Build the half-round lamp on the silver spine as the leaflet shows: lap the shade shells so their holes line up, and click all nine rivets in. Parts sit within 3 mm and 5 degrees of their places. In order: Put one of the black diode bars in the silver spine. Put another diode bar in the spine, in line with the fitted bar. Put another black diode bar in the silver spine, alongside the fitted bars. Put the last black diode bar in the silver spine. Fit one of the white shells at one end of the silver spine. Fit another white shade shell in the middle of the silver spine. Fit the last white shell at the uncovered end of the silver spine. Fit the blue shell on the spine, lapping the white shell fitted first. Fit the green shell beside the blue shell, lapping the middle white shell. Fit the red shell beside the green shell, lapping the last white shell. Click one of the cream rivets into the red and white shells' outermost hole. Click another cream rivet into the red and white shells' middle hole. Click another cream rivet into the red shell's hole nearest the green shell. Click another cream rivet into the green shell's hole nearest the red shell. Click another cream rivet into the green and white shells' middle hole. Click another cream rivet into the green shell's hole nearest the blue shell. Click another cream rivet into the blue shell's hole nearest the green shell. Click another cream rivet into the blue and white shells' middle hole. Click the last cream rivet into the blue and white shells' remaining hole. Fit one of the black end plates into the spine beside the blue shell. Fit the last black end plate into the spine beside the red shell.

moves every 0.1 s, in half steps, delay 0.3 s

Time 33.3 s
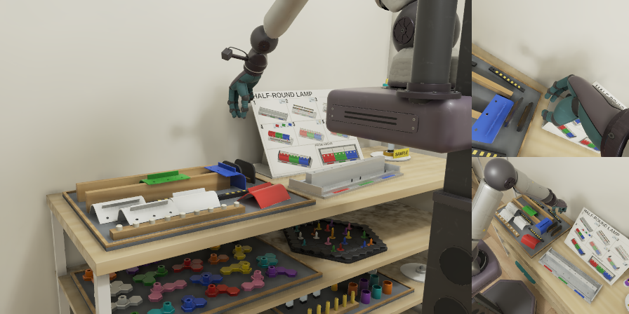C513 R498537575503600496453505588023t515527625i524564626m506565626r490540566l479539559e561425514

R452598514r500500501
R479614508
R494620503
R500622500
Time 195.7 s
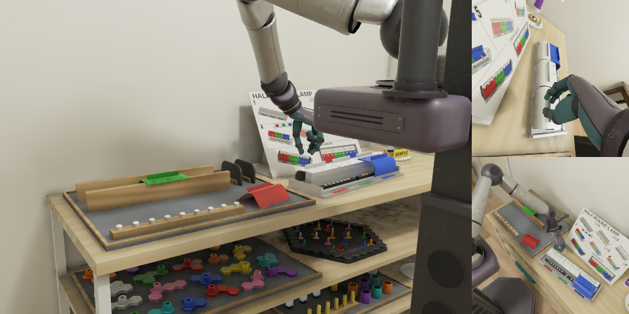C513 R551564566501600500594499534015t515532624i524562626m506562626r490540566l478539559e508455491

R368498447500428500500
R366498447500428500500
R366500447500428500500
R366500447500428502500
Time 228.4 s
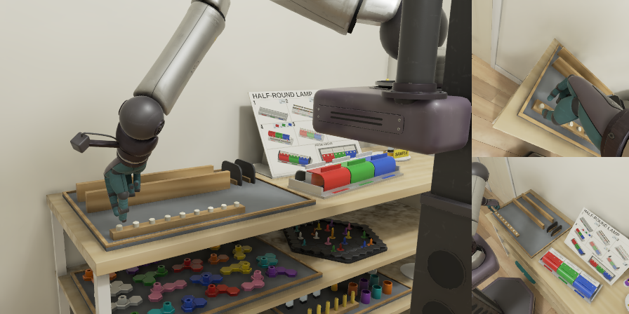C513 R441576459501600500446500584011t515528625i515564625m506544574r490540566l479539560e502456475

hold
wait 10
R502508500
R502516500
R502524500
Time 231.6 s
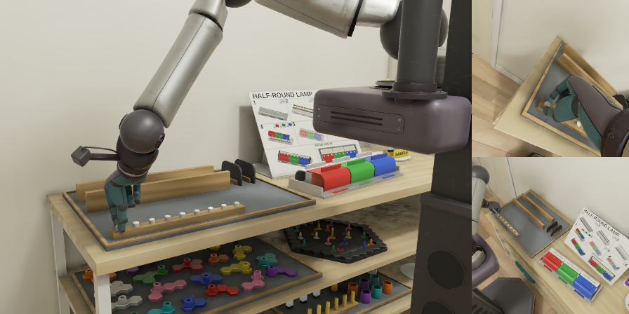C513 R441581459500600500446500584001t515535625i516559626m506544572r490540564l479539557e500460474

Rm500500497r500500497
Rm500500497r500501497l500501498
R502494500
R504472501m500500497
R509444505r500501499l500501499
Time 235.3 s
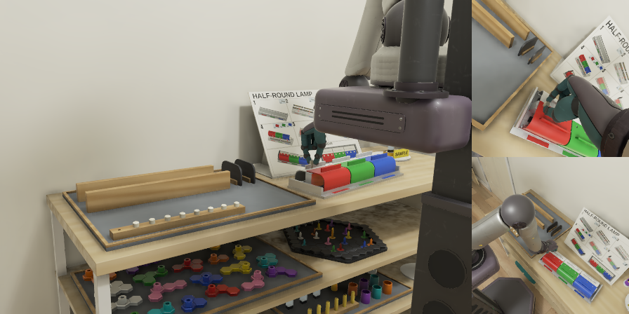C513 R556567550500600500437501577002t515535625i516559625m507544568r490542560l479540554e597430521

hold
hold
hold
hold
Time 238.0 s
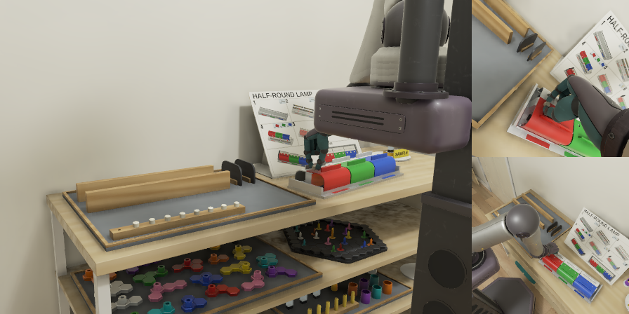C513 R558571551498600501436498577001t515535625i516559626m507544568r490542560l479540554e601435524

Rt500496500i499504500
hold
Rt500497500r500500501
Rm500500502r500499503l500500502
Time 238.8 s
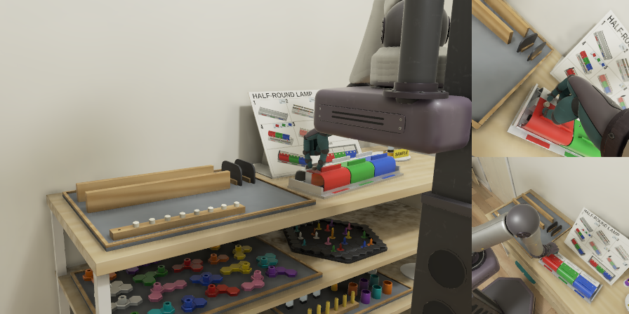C513 R558571551498600501436498577008t515531625i515563626m507544569r490541562l479540556e601435524

Rr500500501
R502494498m500500502
R500490498500500498500
R498486498
R498484498499500496500
R498486498t500501500m499500501r500500501l500500501
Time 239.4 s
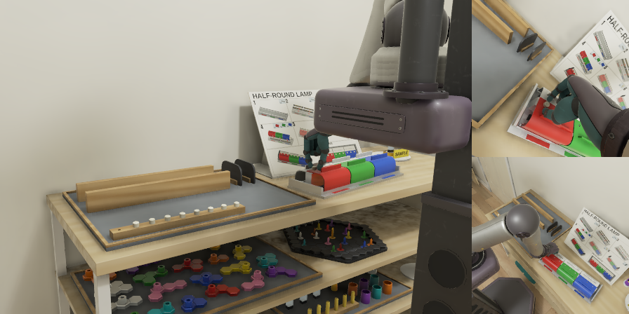C513 R558571551498600501436498577008t515531625i515562626m507544572r490540565l479539558e601435524

hold
hold
hold
hold
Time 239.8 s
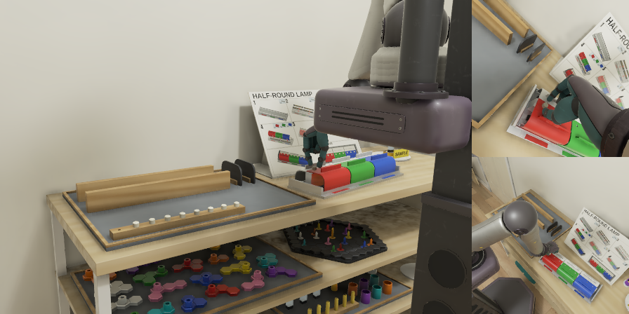C513 R557569551500600500436500577008t515531625i515562626m507544573r490540565l479539559e599433522

Rt500506500i501494500
hold
Rt500506500i501494500
Rt500506500i501494500
Rt500506500i501494500
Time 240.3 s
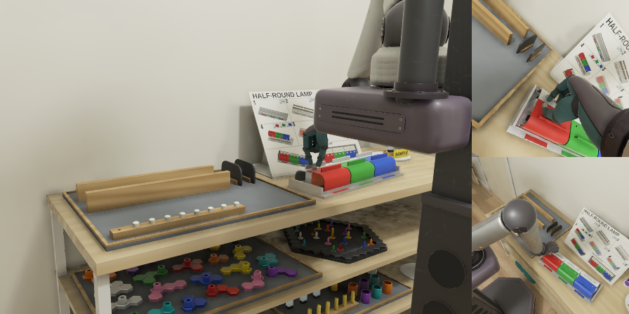C513 R557568551500600500436500577003t515534625i516560626m506544574r490540565l478539559e599432522

Rt500503499i500496499
R502504498t501508497i501491497m500500499r500500499l500500499
R503512495t501507498i501494498m501500497r500500497l501500497
R505520495t500505499i500499500
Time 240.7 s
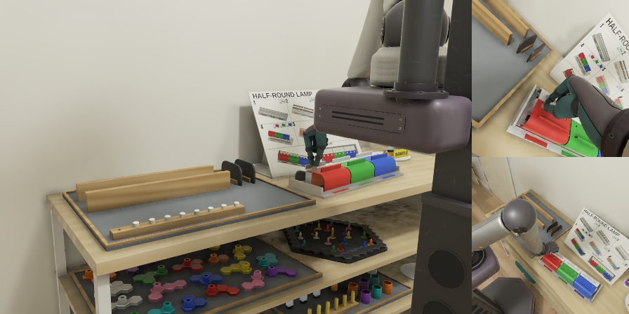C513 R557568551500600500436500577000t515540625i517552626m506544574r490540565l478539559e599432522

R505524493t500504499i500501500m500500499r499500500l501500500
R505524491t501512497i501492497r499501500l500501500
Rm500500498r500501499l500501499
R505522493r500501498
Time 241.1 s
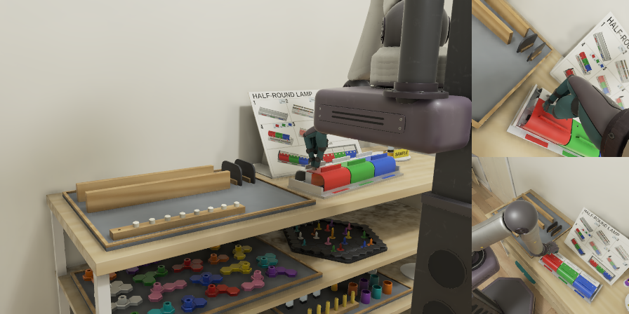C513 R558570550500600501436499577000t515540625i517551625m507544571r490540563l479539557e599433523

Rm500500497r500501498l500500498
hold
hold
R503512495t501506499i501496499
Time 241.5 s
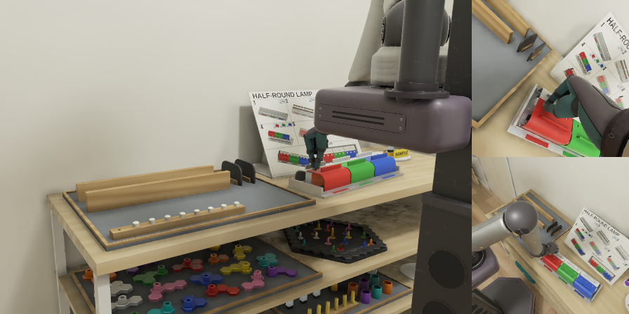C513 R558570550500600502436498577000t514540625i517551625m506544569r490541562l479540556e599434524

R502504498t500500499i500501500m500500501r500500501l500500501
R500500498t500498500i500502501
R498496500t500495500i499504501
Rt500490500i498512501m500500502r500499501
R500498498t501489499i498516499m500500503r500500502l500500502
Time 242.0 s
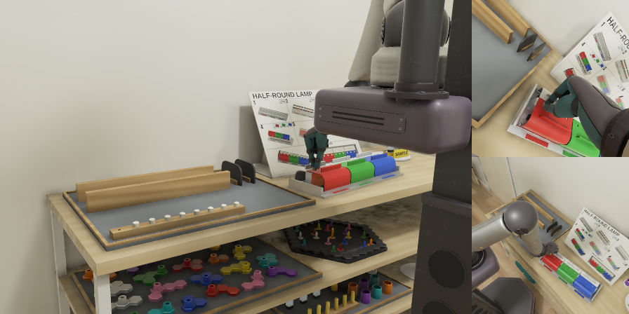C513 R558570550500600501436499577000t514539625i517551626m506544569r490541562l478540556e599434523

R500504498t501495499i498517498m500500504r500499503l501499502
R500508498i499512497m500500502r500500502l501499503
R502510498t500502500i500502500m500500502r500500502
R502510498i500496501r500500501
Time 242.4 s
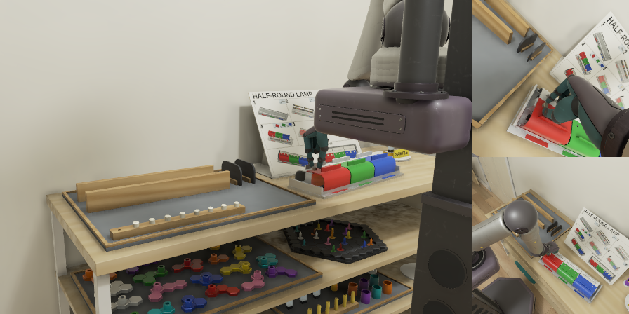C513 R558570551500600500436500577010t515529625i515563625m506544572r490541564l478540558e599433523

Ri500495501
Rm500500501
hold
hold
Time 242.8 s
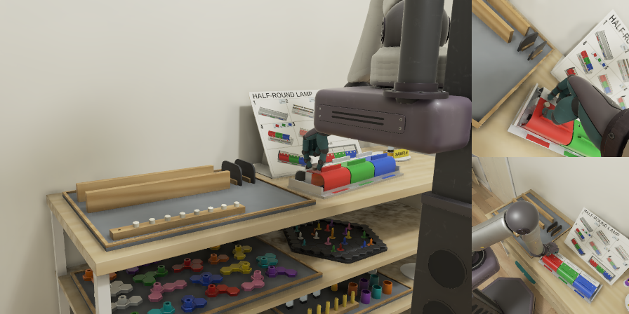C513 R558572550500600500436500577008t515531625i515564625m506544574r490541566l479539559e598435524

Rt500506500i501495500
hold
Ri501495500
Rt500504500i499500500
Rt500506498i500495498m500500499r500500499l500500499
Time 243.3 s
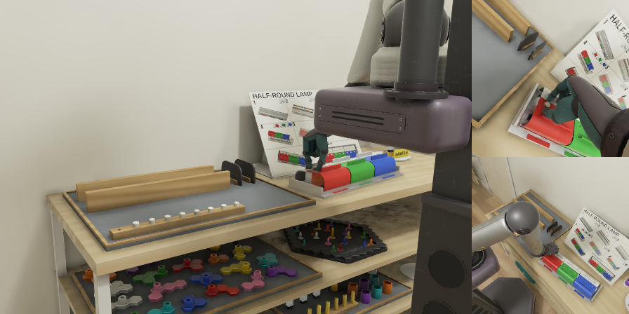C513 R558572550500600500436500577004t515533625i516561626m506544574r490541566l479539559e598435524

Rm500500497r500500497l500501498
Rt500506498i501493498l500500497
Rm500500497r500500497
R500498498i501494499m500500497l500501498
R500496498m500500497r500501498
hold
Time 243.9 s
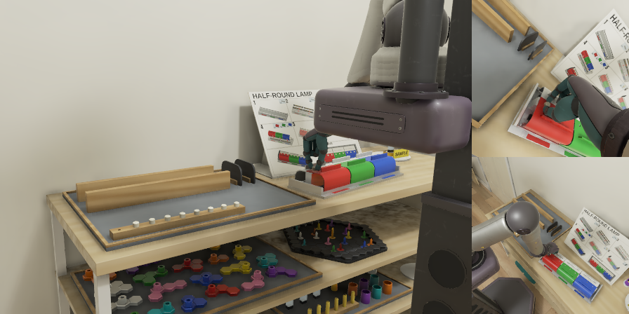C513 R558572550500600500436500577001t515535625i516559625m506544572r490541563l479539557e598435524

hold
R502496498
hold
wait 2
Rt501505499i501495499
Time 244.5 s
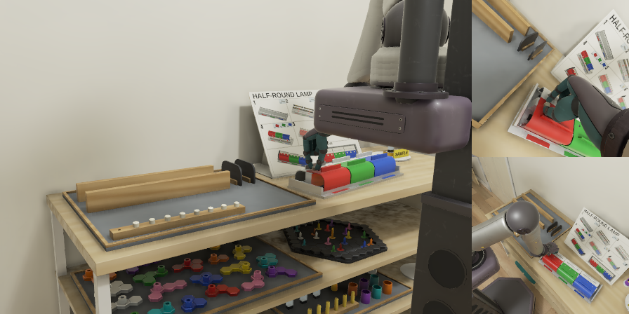C513 R558571550500600500436500577001t515535625i516559626m506544569r490542561l478540555e598435524

Rt500501500i500498500
R500500498t500499500i500501500
Rt500497500i500503500
Rt500495499i499505499
Rt500493499i499506499m500500502r500500502l500500502
Rt500495500i499503500m500499503
Rt500498500i500501500m500499504
Rr500500502l500500501
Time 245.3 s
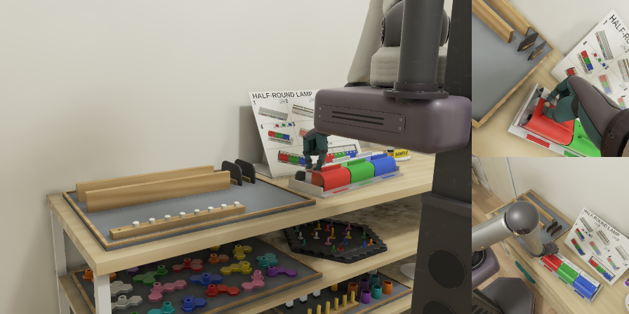C513 R557571550500600500436500577005t515533625i516562626m506544569r490542561l478540555e598435524

Rm500500502l500500501
R502498498m500501502r500500502
R502496500r500499501
R500494498t501498501r500499501l501499501
R490484491r500499501
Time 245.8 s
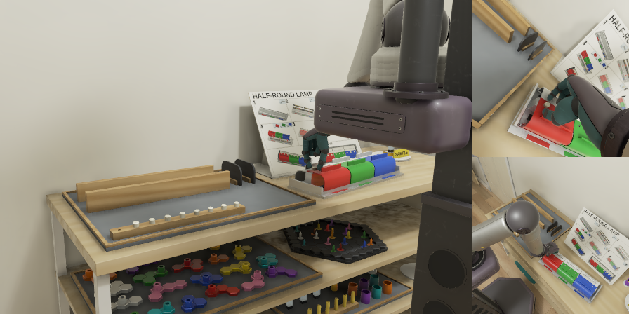C513 R557571550500600500436500577010t515530624i515565626m507543573r490541564l478540558e598434524

R478476479t501499500
R451478460500502500500l500500501
R425486439t500501500
R406496422500504500500
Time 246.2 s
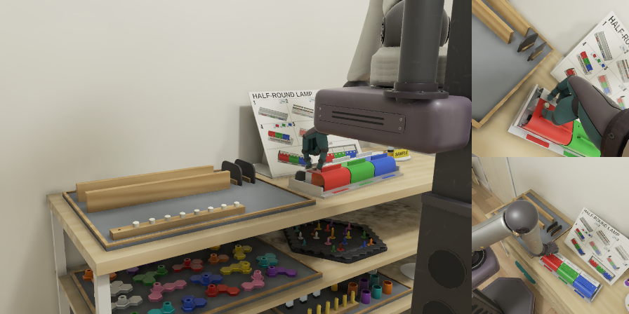C513 R556569549500600500436500577012t515528625i515565626m507544574r490540566l479539559e597433523

R397498414
R394498410500504500500
R392498408
R392498408500504500500e370506477
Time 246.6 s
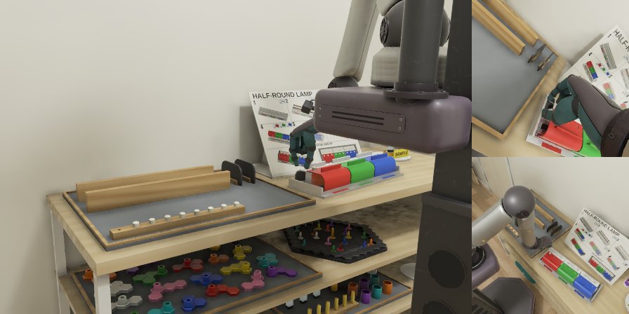C513 R543568539500600500437500578011t516529625i515565626m507544574r490540566l478539560e580430523

R392500408e373508468
R392500408500504500500e375508458
R392500408e380508449
R392500408500504500500e387508440
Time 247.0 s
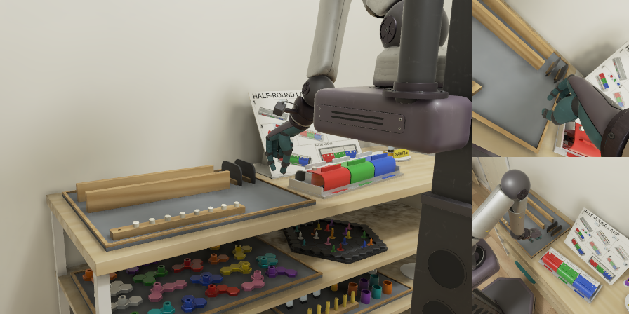C513 R525568525500600500439500579011t516529625i515565626m507544574r490540566l478539560e559431520

R392498408500504500500e394508434
R392498408500504500500e401508431
R392498408500504500500e411510430
R392500408500504500500e417512429
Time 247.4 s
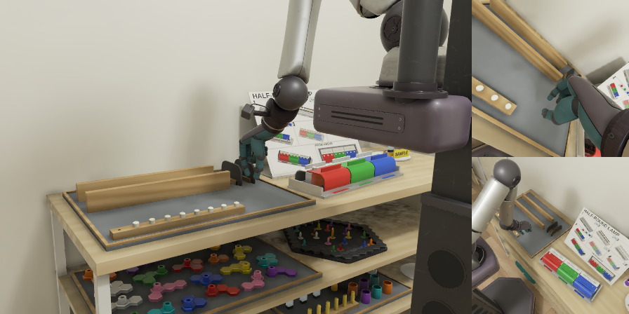C513 R507568511500600500441500580011t516529625i515565626m507544574r490540566l478539560e540432511

R392498408e425516429
R392498408500504500500e432518432
R392498408
R392498408500504500500
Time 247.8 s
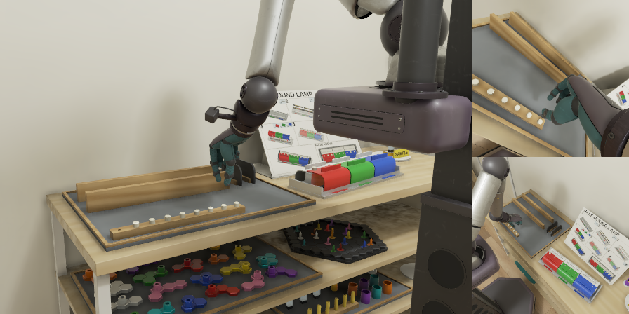C513 R491568498500600500442500582011t516529625i515565626m507544574r490540566l478539560e529434503

R392498408
R392498408498504500500
R394500410
R398512413500504500500
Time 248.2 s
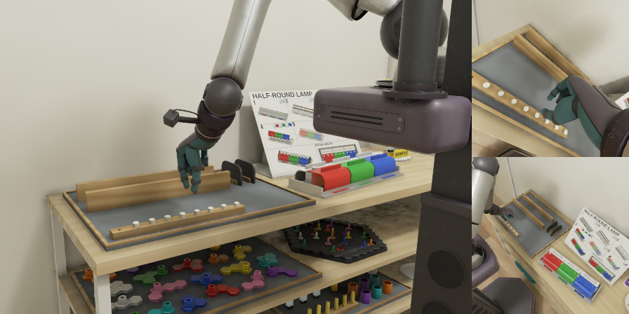C513 R471568482500600500444500583011t516529625i515565626m507544574r490540566l478539560e516438489

R410524422
R436540444
R462550466
R483540485
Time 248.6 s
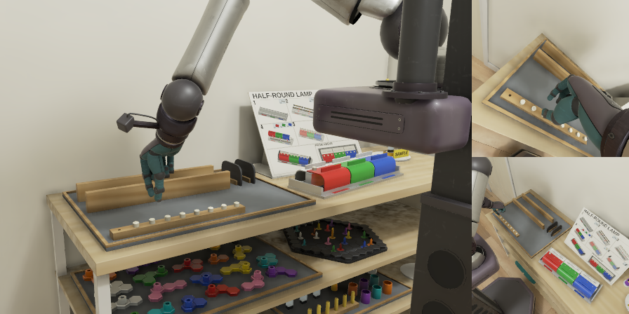C513 R455569470500600500445500584011t516529625i515565626m507544574r490540566l478539560e510443483

hold
hold
hold
hold
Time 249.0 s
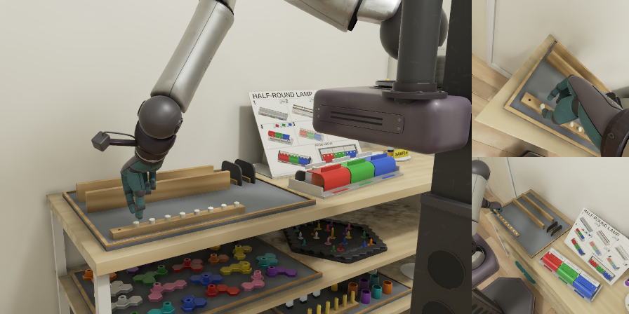C513 R448576464501600500446500584011t516529625i515565626m507544574r490540566l478539560e503453477

hold
hold
R504498501
hold
R504498501
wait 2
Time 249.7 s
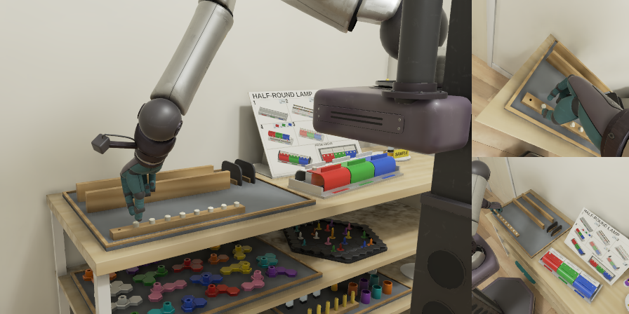C513 R448576464500600500446500584011t516529625i515565626m507544574r490540566l478539560e503453477

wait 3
R502508498
R502518498
R502526498
R502526498
hold
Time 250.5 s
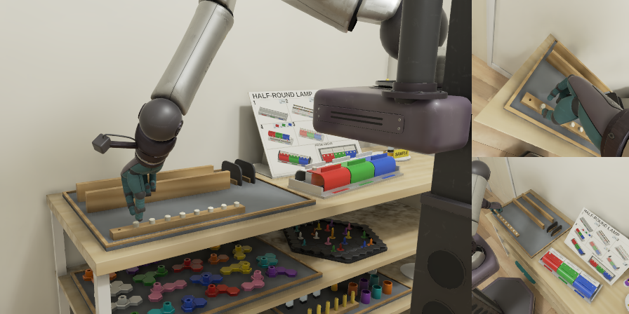C513 R448577464500600500446500584011t516529625i515565626m507544574r490540566l478539560e503453477

hold
hold
R502500500
hold
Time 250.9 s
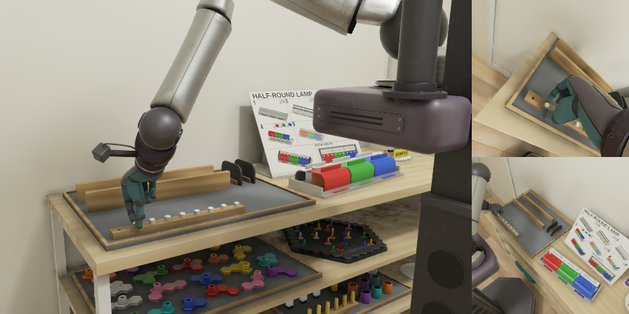C513 R448581464500600500446500584011t516529625i515565626m507544574r490540566l478539560e502456477

hold
Rt499506500i500494500
hold
Rt500506500i501494500
Rt500506500i501493500
Rt500502500
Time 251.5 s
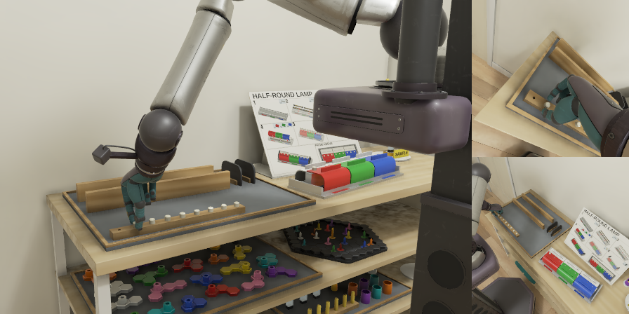C513 R448581464500600500446500584007t515531625i515563626m507544574r490540566l478539560e502457477

Rt500505498i500495498m500500499l501500499
Rt501510496i501492496m500500497r500500497l501500497
Ri501493497
Rt501511497i502491497m500500497r500500497
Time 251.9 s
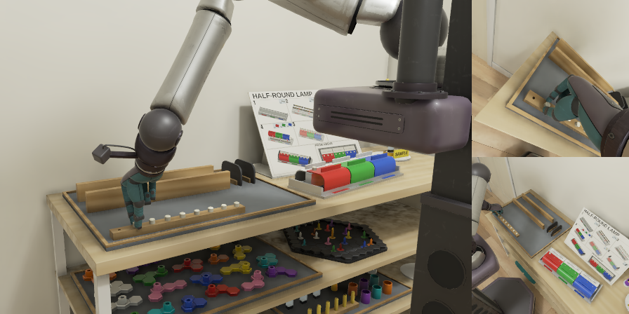C513 R448581464500600500446500584002t515534626i516559627m507544574r490540566l478539560e502457477

Rt501510498m500500497r500500497l500500498
hold
Rm500500497r500500497l500500498
Rm500500497r500500497l500501498
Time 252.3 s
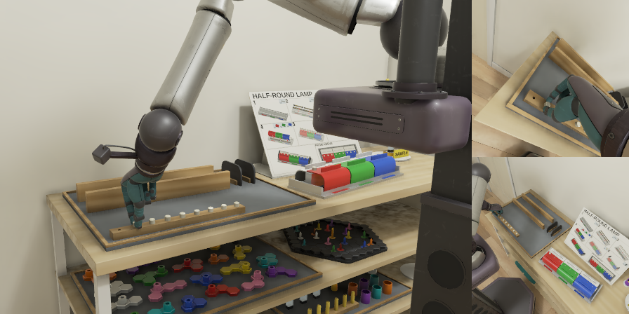C513 R448581464500600500446500584001t515535625i516559626m507544571r490540563l479539557e502457477

hold
Rm500500497r499501498l500501498
R502494500
R502474500
